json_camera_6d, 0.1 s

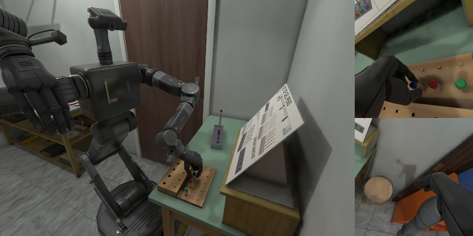R -274 2 374, 2 91 42, 80 24 -56, 96, tips 15 -12 123, 21 106 124, 4 106 125, -13 107 122, -28 104 102. L 76 259 743, 9 90 42, -100 10 2, 3, tips 15 -34 125, 16 -60 126, 6 -43 74, -10 -40 66, -22 -39 60. Base. Camera 589, -2 -91 -42
{"right": {"position": [-0.274, 0.002, 0.374], "rotation": [0.606, -0.348, 0.715, 0.795, 0.241, -0.557], "gripper": 0.096, "thumb": [0.015, -0.012, 0.123], "index": [0.021, 0.106, 0.124], "middle": [0.004, 0.106, 0.125], "ring": [-0.013, 0.107, 0.122], "little": [-0.028, 0.104, 0.102]}, "left": {"position": [0.076, 0.259, 0.743], "rotation": [0.024, 0.422, -0.906, -0.995, 0.095, 0.018], "gripper": 0.003, "thumb": [0.015, -0.034, 0.125], "index": [0.016, -0.060, 0.126], "middle": [0.006, -0.043, 0.074], "ring": [-0.010, -0.040, 0.066], "little": [-0.022, -0.039, 0.060]}, "base": [0.000, 0.000, 0.000]}

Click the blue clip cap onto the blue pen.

{"right": {"position": [-0.274, 0.002, 0.374], "rotation": [0.606, -0.349, 0.715, 0.795, 0.241, -0.557], "gripper": 0.096, "thumb": [0.015, -0.012, 0.123], "index": [0.021, 0.106, 0.124], "middle": [0.004, 0.106, 0.125], "ring": [-0.013, 0.107, 0.122], "little": [-0.028, 0.104, 0.102]}, "left": {"position": [0.077, 0.259, 0.743], "rotation": [0.024, 0.423, -0.906, -0.995, 0.095, 0.018], "gripper": 0.000, "thumb": [0.016, -0.041, 0.122], "index": [0.017, -0.052, 0.123], "middle": [0.006, -0.043, 0.071], "ring": [-0.010, -0.040, 0.063], "little": [-0.021, -0.039, 0.057]}, "base": [0.000, 0.000, 0.000]}
